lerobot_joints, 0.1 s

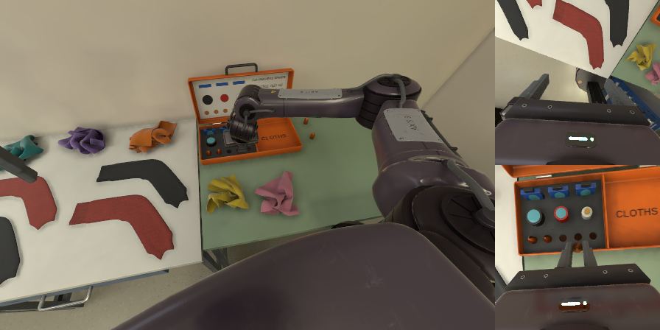R joints 80 46 -93 99 -67 -36 -28, 574 -216 94, 48 -13 -87, -26 -97 0, 19. L joints 164 40 -147 109 -78 47 -42, 428 281 377, 0 0 -100, 2 -100 0, 110. Torso joints 739. Base. Head -26 54. Camera 121 -32 640, 52 -25 -81, -43 -90 0
{"right_j1.pos": 79.8, "right_j2.pos": 46.0, "right_j3.pos": -93.5, "right_j4.pos": 99.5, "right_j5.pos": -66.9, "right_j6.pos": -36.1, "right_j7.pos": -27.5, "right_grip.pos": 17, "left_j1.pos": 164.1, "left_j2.pos": 39.9, "left_j3.pos": -146.6, "left_j4.pos": 109.3, "left_j5.pos": -77.9, "left_j6.pos": 47.3, "left_j7.pos": -41.8, "left_grip.pos": 100, "t1.pos": 738.9, "forward.pos": 0.0, "left.pos": 0.0, "turn_left.pos": 0.0, "pan.pos": -25.8, "tilt.pos": 54.4}

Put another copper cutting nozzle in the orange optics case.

{"right_j1.pos": 79.9, "right_j2.pos": 39.7, "right_j3.pos": -94.2, "right_j4.pos": 92.1, "right_j5.pos": -64.6, "right_j6.pos": -35.3, "right_j7.pos": -30.5, "right_grip.pos": 15, "left_j1.pos": 164.2, "left_j2.pos": 39.9, "left_j3.pos": -146.6, "left_j4.pos": 109.4, "left_j5.pos": -77.9, "left_j6.pos": 47.3, "left_j7.pos": -41.9, "left_grip.pos": 100, "t1.pos": 738.8, "forward.pos": 0.1, "left.pos": 0.0, "turn_left.pos": 0.0, "pan.pos": -25.7, "tilt.pos": 54.4}
